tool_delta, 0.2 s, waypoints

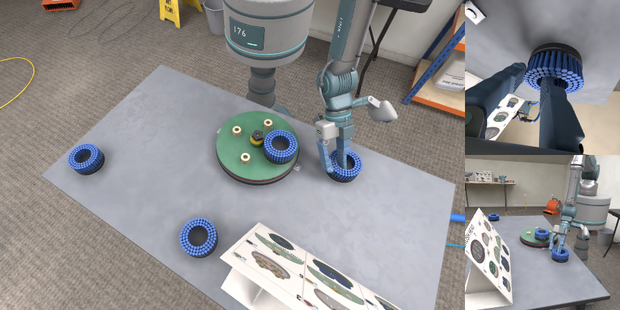R 289 654 346, 18 82 -55, 95 0 31, 30. Base. Camera 694, -4 86 51, 100 5 0

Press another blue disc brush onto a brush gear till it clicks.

R489495475498500497470
